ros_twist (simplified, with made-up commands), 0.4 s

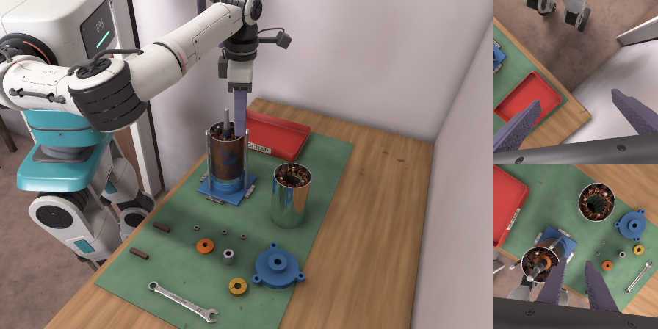R 485 -183 273, 1 0 -100, -3 -100 0, 33. L 392 274 302, 0 0 -100, -50 87 0, 128. Base. Camera 484 -860 737, 2 76 -65, 100 -1 2

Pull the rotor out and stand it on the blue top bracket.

right_twist: {linear: {x: -0.075, y: 0.175, z: 0.024}, angular: {x: 0.01, y: 0.00, z: -0.54}}
right_gripper: {position: 0.033}
left_twist: {linear: {x: 0.000, y: 0.000, z: 0.000}, angular: {x: 0.00, y: 0.00, z: 0.00}}
left_gripper: {position: 0.128}
cmd_vel: {linear: {x: 0.000, y: 0.000}, angular: {z: 0.000}}
